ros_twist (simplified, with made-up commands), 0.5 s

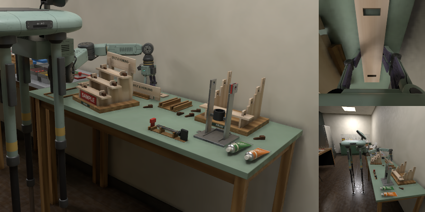R 778 -118 21, 0 -10 -99, 100 -2 0, 57. Base. Camera -851 -1437 594, 76 57 -31, 62 -78 6

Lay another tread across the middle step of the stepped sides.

twist: {linear: {x: 0.000, y: 0.000, z: 0.051}, angular: {x: 0.00, y: 0.00, z: 0.00}}
gripper: {position: 0.048}
cmd_vel: {linear: {x: 0.000, y: 0.000}, angular: {z: 0.000}}
